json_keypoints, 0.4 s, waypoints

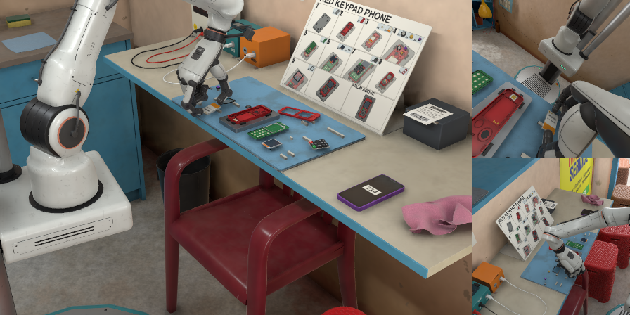R 517 192 12, 19 -1 -98, -96 -19 -19, 29, tips 23 32 155, 23 101 157, 9 62 106, -14 57 93, -30 56 84. Base. Camera -131 -1332 791, 37 79 -49, 90 -44 -2
{"arm": {"points": [494.2, 193.5, 129.6, 541.0, 196.5, 16.5, 493.9, 187.3, 7.3], "thumb": [23.3, 31.6, 155.3], "index": [23.1, 101.5, 157.1], "middle": [8.7, 62.0, 105.7], "ring": [-13.8, 57.3, 93.4], "little": [-30.0, 55.5, 84.2]}, "base": [0.0, 0.0, 0.000]}

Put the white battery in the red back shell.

{"arm": {"points": [494.1, 193.3, 130.0, 536.2, 195.5, 16.0, 498.9, 188.2, 8.6], "thumb": [24.3, 39.6, 154.3], "index": [24.0, 96.5, 156.2], "middle": [8.3, 61.4, 105.4], "ring": [-13.8, 57.3, 93.5], "little": [-29.6, 56.0, 84.5]}, "base": [-0.1, -0.2, 0.000]}
